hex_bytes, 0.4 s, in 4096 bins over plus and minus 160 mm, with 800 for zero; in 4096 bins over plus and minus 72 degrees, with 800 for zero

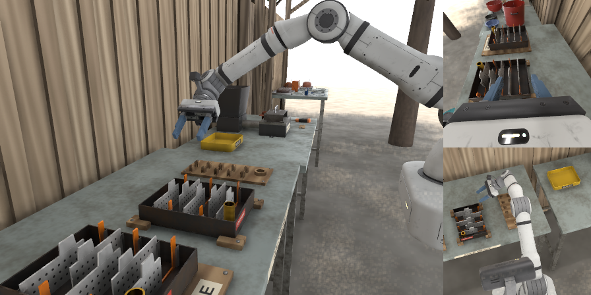R -91 194 792, -28 56 -78, -94 0 33, 61. Base. Camera 372, 0 28 96, 100 0 0

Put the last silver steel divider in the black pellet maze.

7DC8057A8800800800731800800800
